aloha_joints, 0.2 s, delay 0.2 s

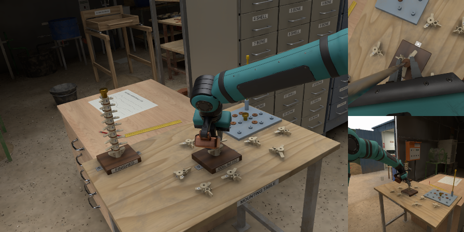R joints -9 17 95 -30 63 -89, 840 17 94, 20 -42 -88, -93 -36 -4, 22. Camera 338 740 605, 62 -66 -43, -76 -65 -10
[-0.151, 0.290, 1.660, -0.528, 1.100, -1.558, 0.20]

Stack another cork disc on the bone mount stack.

[-0.153, 0.288, 1.657, -0.527, 1.105, -1.559, 0.30]
